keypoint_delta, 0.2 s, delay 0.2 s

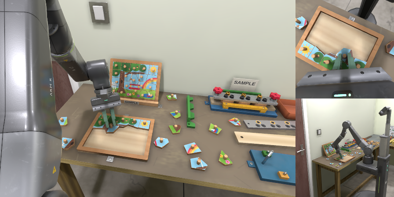R -145 496 486, 16 91 -38, -92 0 -39, 17. Base. Camera 1331, 1 60 80, 100 -2 0

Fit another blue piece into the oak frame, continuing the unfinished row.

R501488500504500504494501499 B500500500
